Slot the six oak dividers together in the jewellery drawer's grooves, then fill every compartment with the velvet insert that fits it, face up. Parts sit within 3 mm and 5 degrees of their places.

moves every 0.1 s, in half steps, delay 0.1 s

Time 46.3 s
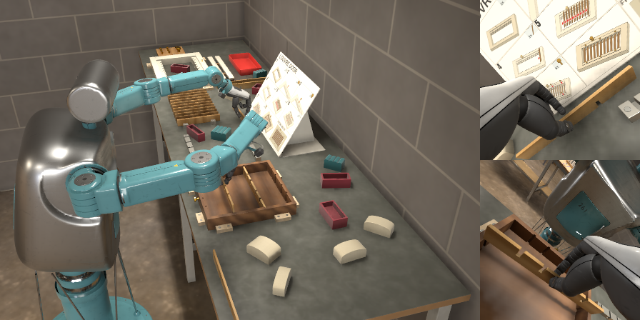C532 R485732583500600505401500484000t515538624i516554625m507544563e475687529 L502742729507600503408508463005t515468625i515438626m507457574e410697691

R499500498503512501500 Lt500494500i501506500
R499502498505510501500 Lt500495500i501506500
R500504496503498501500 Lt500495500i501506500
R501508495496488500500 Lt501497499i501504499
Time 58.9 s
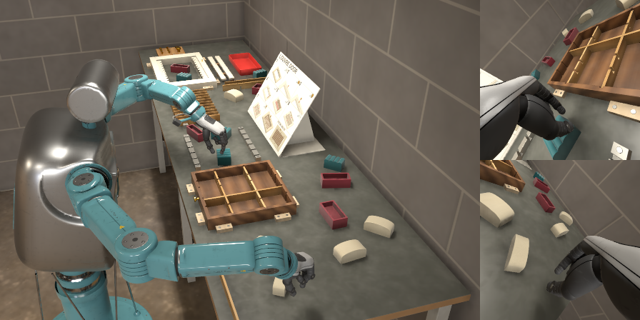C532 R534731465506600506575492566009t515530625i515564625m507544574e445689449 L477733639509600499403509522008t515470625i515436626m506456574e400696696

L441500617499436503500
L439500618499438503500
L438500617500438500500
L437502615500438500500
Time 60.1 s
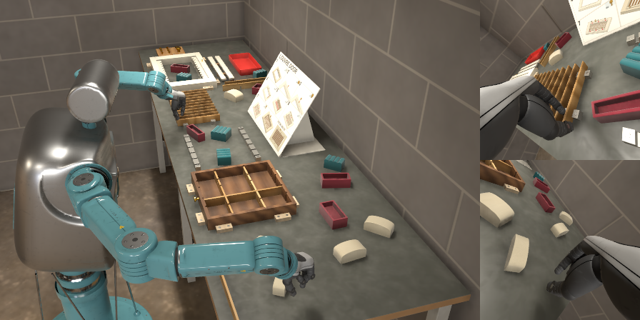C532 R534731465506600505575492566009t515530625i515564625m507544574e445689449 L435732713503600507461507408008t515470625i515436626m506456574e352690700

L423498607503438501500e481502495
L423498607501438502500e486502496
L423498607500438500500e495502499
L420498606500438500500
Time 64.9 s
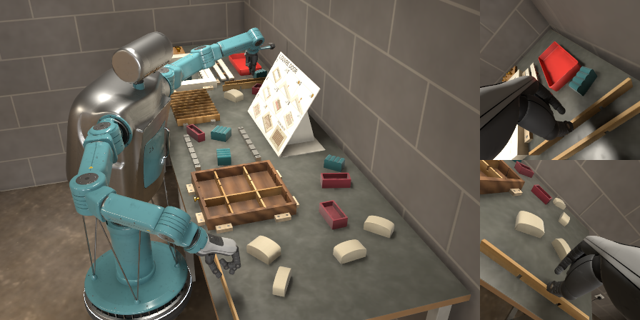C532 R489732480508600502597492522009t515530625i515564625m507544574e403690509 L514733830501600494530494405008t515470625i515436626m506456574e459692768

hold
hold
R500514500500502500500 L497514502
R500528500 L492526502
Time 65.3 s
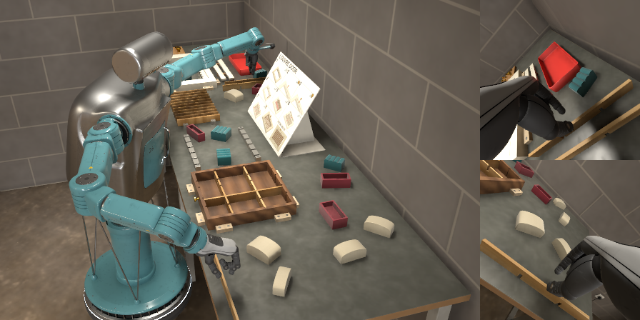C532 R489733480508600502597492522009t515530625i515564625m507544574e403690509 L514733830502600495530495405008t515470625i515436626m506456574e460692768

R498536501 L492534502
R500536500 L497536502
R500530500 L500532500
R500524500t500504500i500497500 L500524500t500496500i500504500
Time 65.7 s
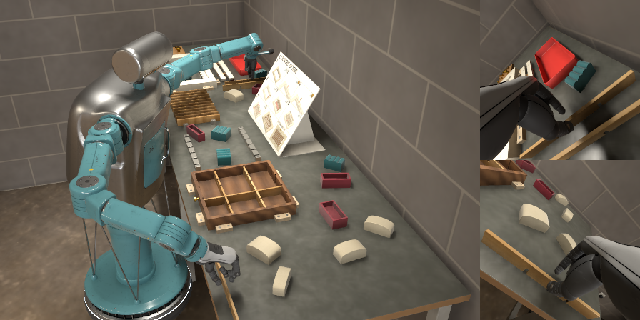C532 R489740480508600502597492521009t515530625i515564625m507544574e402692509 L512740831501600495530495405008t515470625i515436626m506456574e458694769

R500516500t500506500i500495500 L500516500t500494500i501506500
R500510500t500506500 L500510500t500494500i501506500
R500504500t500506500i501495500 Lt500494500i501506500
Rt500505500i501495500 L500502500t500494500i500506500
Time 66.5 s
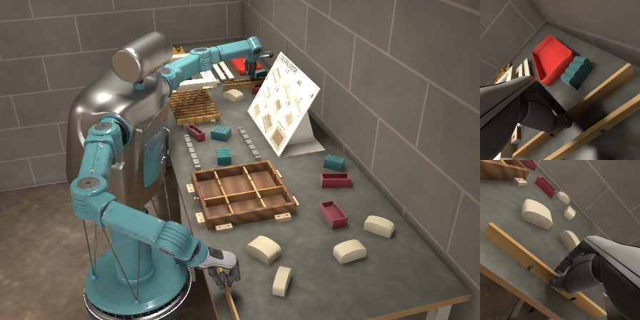C532 R489743480508600502597492521000t515538625i516557626m507544574e402693509 L513743831502600495530495405000t515463626i516446626m506456574e457695769

R500484500t501511496i501490496 L500484500t501486495
R500466500m500500497 L500466500m500500497
R500448500i502490497m500500497 L500450500t502489496i502510496m500500497
R500438500m500500497 L498438497500502500500m500500497
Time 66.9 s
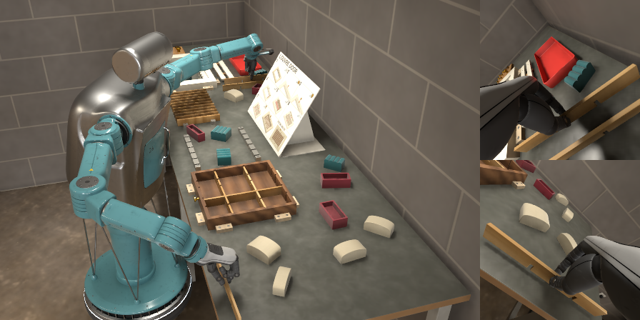C532 R489738480508600502597492521000t515540624i516556625m507544571e402692509 L512738831502600495530495405000t515461624i516445625m506456570e458694769

R502438499m500500497 L488436484500512500500
R500448500 L475440468502524499500t501491497m500500497
R498468501m500500497 L460458451502536499500
R500488500 L451478436500546500500e376488532
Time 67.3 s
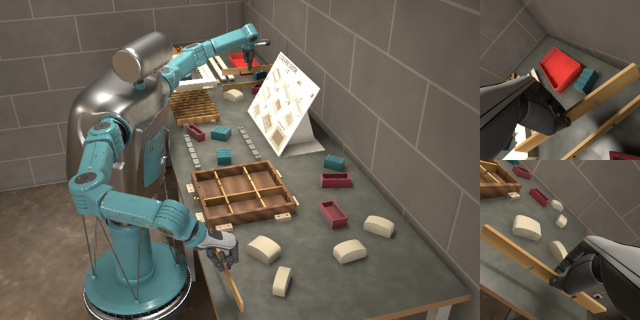C532 R489727480508600502597492521000t515539624i517555625m507544568e403689509 L509725826502600496518496402000t515461624i517445626m506456567e450691772

R502494499m500500497 L446488418498556501500t501490497m500500497e371488521
R500490500 L443488406498564501500e372492509
Rm500501497 L444486398498568501500
R500496500 L449488395497568499500m500499498
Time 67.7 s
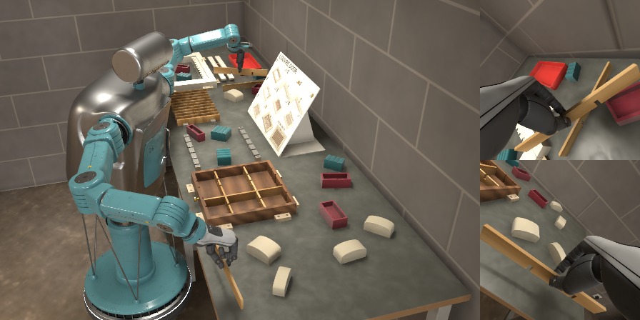C532 R489725480508600502597492521000t515539624i517555625m507544564e403688509 L498722809500600497477497403000t515461624i517445626m506456564e424688777

L460488394497568499500
L467488390497568499500e427512485
L473488389497568499500e445516485
L480488385497568499500e461518488
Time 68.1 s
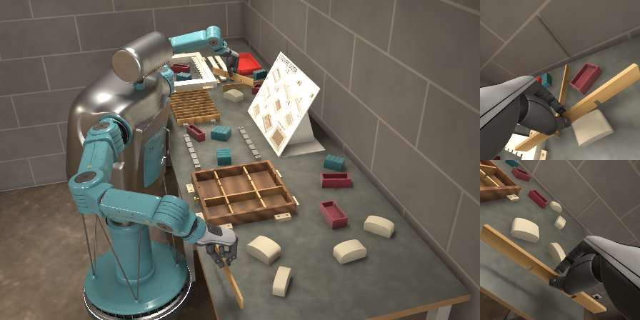C532 R489725480508600502597492521000t515539624i517555625m507545563e403688509 L489719787499600497434498425000t515461624i517445626m506455562e404689775

L488488382497568499500e477516492
L496488380498568501500e495512499
L502490379498568501500e512512505
L510490377497568499500e531512510
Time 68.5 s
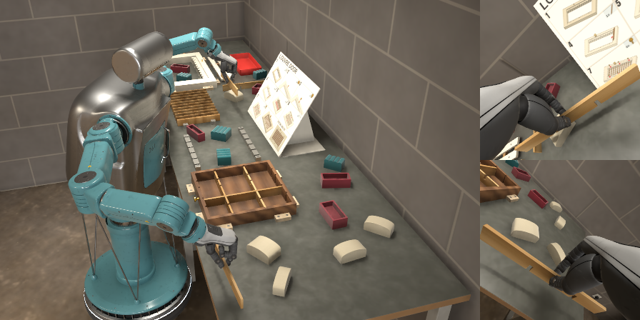C532 R489725480508600502597492521000t515539624i517555625m507545563e403688509 L487717762498600499406498465000t515461624i517445626m506455562e398692773

L515490374496568500500
L517492370496568500500
L521492368497568499500
Rt502511496 L524494366497566499500e602492513
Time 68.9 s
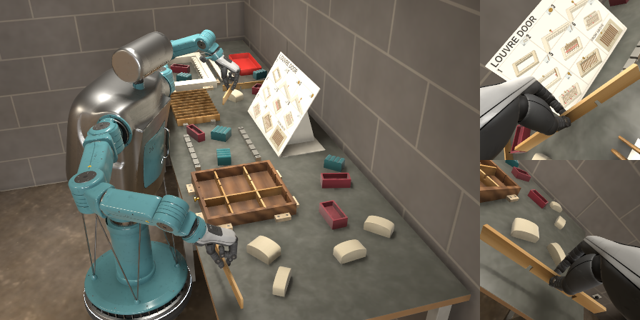C532 R489725480508600502597492521000t515539624i517555625m507545563e403688509 L490715736498600499401498513000t515461624i517445626m506455562e408693776

L524496366497562502500e620494507
L524498366497558502500
L522500365497554499500
L517502365497550499500
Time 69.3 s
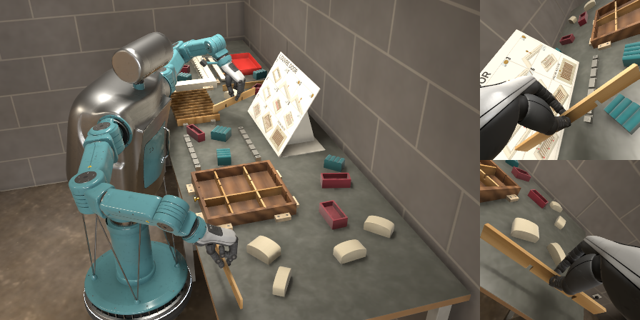C532 R489725480508600502597492521000t515540624i517556626m507545563e403689509 L495714708497600499416498555000t515461624i517445626m506455562e432691777

L515506366497544499500
L514508367497540499500
L508510366496534500500t502490497e622492427
L506512365496530500500e613492416
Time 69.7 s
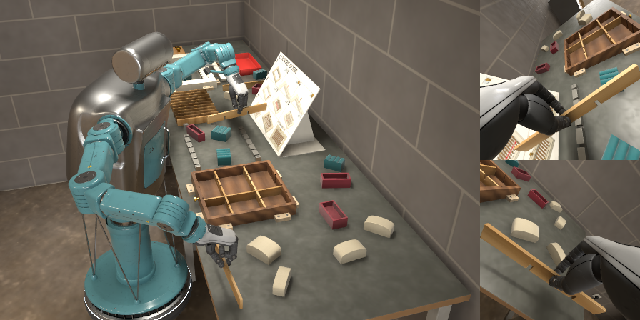C532 R489725480508600502597492521000t515540624i517556626m507545563e403688509 L498715679496600499438498578000t515461624i517445626m506455562e461689767

L502514367497526499500e605494405
L500518368497522499500e594498395
L500518368497520499500e581500389
L498520368497516499500e570502381
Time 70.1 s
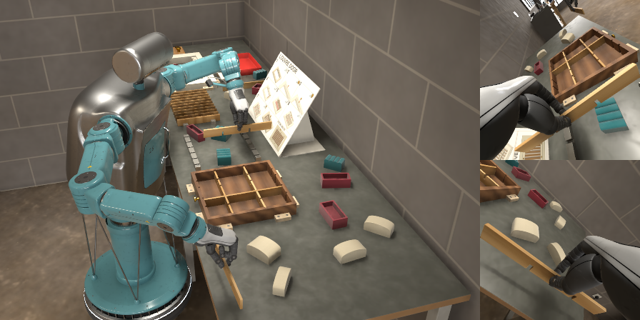C532 R489725480508600502597492521000t515540624i517556626m507545563e403689509 L498719651496600499453499588000t515461624i517445626m506455562e483687747

Rt502510497 L493522368497514499500e557504379
L494522370497512499500
L494520377497510499500
L493520388497508499500
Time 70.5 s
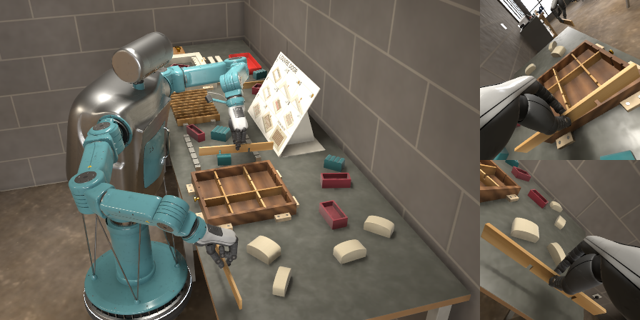C532 R489725480508600502597492521000t516539624i517556626m507545563e403688509 L496723623495600499463500593000t515461624i517445626m506455562e496688721

L494518413
L498516441497502499500
L501510469
hold
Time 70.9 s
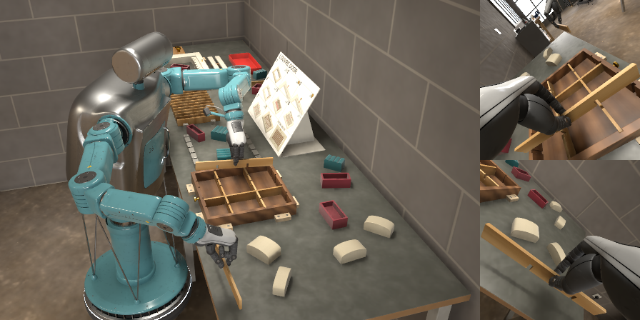C532 R489725480508600502597492521000t516539624i517556626m507545563e403688509 L495727607495600498466500594000t515461624i517445626m506455562e499690703

L500500500500500500500
hold
hold
L500510500505492497500
L500522500510486497500e500490484
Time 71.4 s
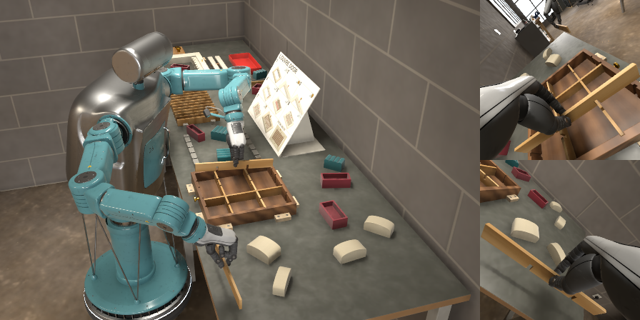C532 R489725480508600502597492521000t516539624i517556626m507545563e403688509 L495727606495600498467501594000t515461624i517445626m506455562e499691702

L499524498508490498500e499494487
L500516500503498498500
L500510500501504497500
L500504500499508498500
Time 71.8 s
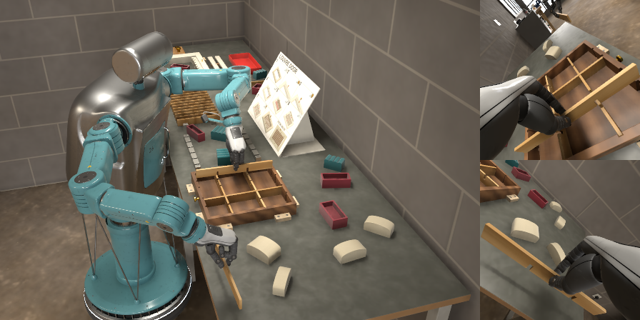C532 R489725480508600502597492521000t516539624i517556626m507545563e403688509 L495731606497600502461497592000t515461624i517445626m506455562e499690699

L500502500500510500500
L500500500499512503500
L500500500499512505500
L503502501499510505500
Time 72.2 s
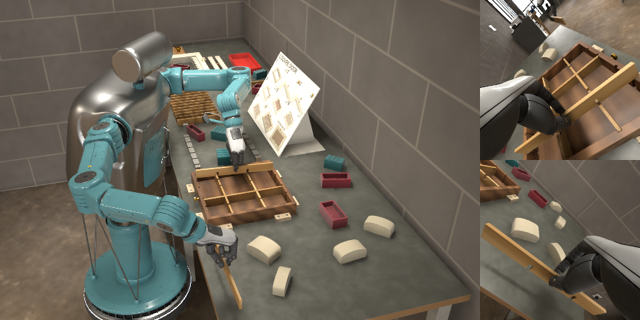C532 R489725480508600502597492521000t516539624i517556626m507545563e403688509 L495732606497600502467497594000t516461624i517445626m506455562e499691700

L505506501500500500500
L505506501501488495500
L502506499502488492500
L502508499502492492500
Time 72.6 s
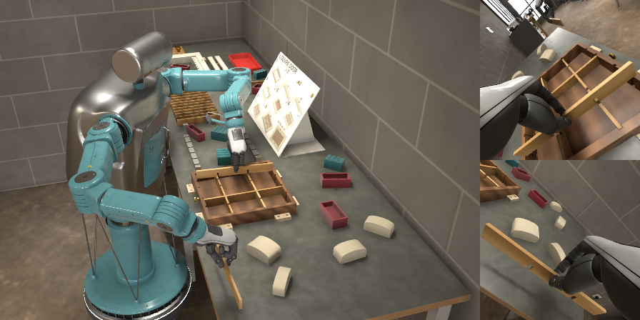C532 R489725480508600502597492521000t516539624i517556626m507545563e403688509 L495733606497600502468497595000t516461624i517445626m506455562e499691700

L502506499501494495500
L502504496501494497500
L504504495500494500500
L504504495499494498500
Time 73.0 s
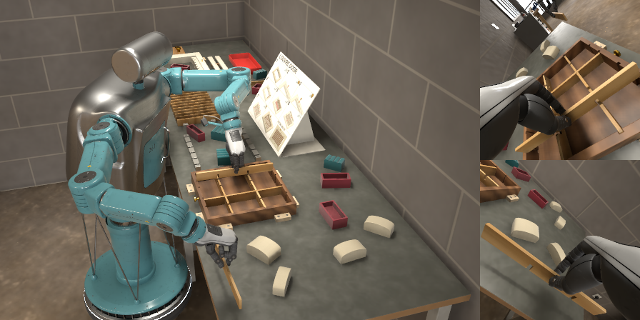C532 R489725480508600502597492521000t516539624i517556626m507545563e403688509 L495734606501600503463497593000t516461624i517445626m506455562e499691699

L501504502494498494500
L500508507491504492500
L500508507493504495500
hold
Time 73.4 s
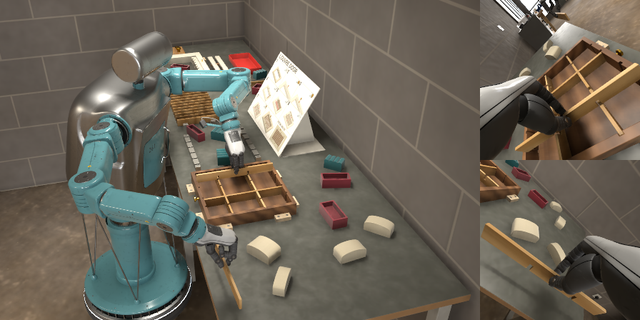C532 R489725480508600502597492521000t516539624i517556626m507545563e403688509 L495734606504600500462502592000t516462625i517446625m506455562e499692700

hold
R504500514498508501500 L500508500498500501500
R506500534498516501500 L497516499
R507500549498524501500 L501520502
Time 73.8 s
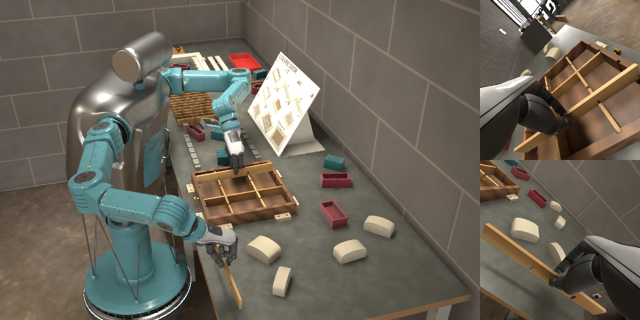C532 R489725481507600501598492519000t516539624i517556626m507545563e402688509 L495735606504600498463504593000t516462625i517446625m506455562e499693701

R509502560498530501500 L505522501
R511502567498532501500 L505524501e499508503
R512502574500534500500 L503524501t501492497i500507497e501508502
R513502575501536502500 L500518500t500497499i500502499e500506500
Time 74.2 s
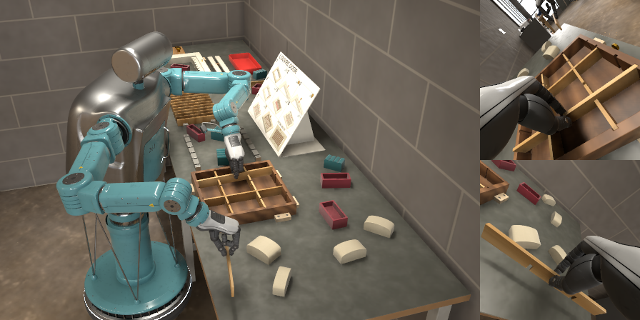C532 R491725493506600498600494499000t516539624i517556626m507545563e395689509 L495740606504600497463504593000t516462625i517446625m506455562e499696702

R514502573501536502500 Lt499501500i500499500
R514500573500536500500 Lt500501500i501499500
R511502572501538502500e528488500 Lt500502500i500498500
R512502574501538502500e543480503 Lt500502500i500498500
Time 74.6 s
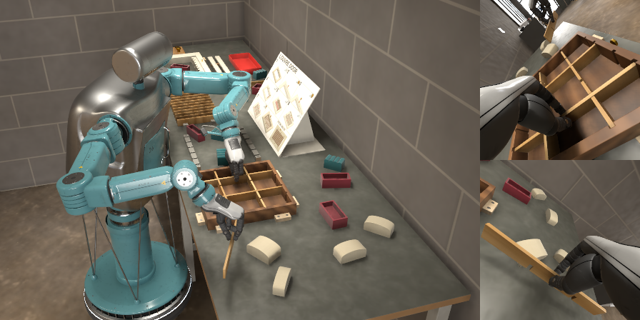C532 R494725509505600496596494474000t516539624i517556626m507545563e396689509 L495742606504600497463504593000t516463625i517444626m506455562e499696702

R514500573499536503500 Lt500506500i499495500m500500502
R513502571499536503500 Lt500506500i499494500
R511502572501536502500 L500494500m500501507
R512502574501536502500 L500470500i499497500m500501504
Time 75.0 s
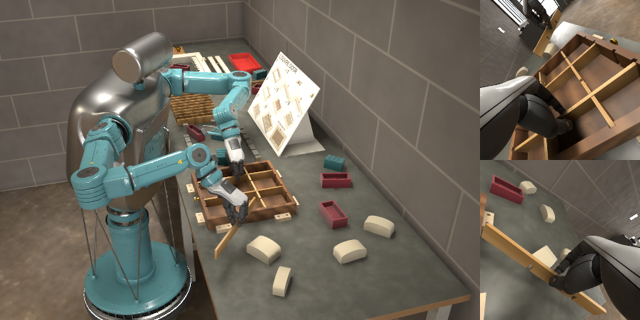C532 R496726524502600495586495449000t516539624i517556626m507545563e407685510 L495742606504600497463504593006t516468625i516440625m506455564e499697702

R512502574501536502500t503510497i501490496 L501446502500498500500m500501507
R514502573501536502500 L504446514500494500500m500500505
R514500573501536502500 L506456531500488500500m500500505
R512500574502536503500e585478548 L511452556500478500500
